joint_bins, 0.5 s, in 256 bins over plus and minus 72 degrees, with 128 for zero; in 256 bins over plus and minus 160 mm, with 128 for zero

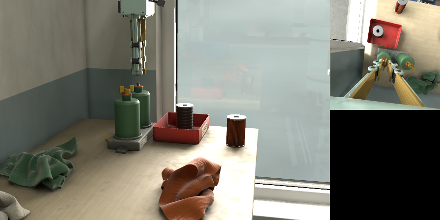R joints -62 48 88 1 43 -30, 433 773 228, -1 1 -100, -100 -3 1, 19. Torso joints 269. Base. Camera -934 375 436, 95 22 -24, 22 -98 0

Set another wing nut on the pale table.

122 121 142 127 121 167 0 128 128 128 128
